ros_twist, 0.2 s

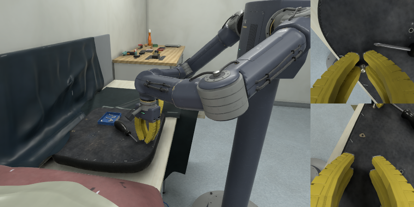R 522 3 95, 1 77 -64, 100 1 2, 31. L 556 219 87, 3 4 -100, 78 -63 0, 6. Camera 549 957 563, -3 -92 -39, -100 3 1

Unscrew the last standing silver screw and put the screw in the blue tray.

right_twist: {linear: {x: 0.000, y: 0.000, z: 0.000}, angular: {x: 0.00, y: 0.00, z: 0.00}}
right_gripper: {position: 0.030}
left_twist: {linear: {x: -0.031, y: 0.012, z: 0.005}, angular: {x: 0.00, y: -0.03, z: 2.21}}
left_gripper: {position: 0.000}
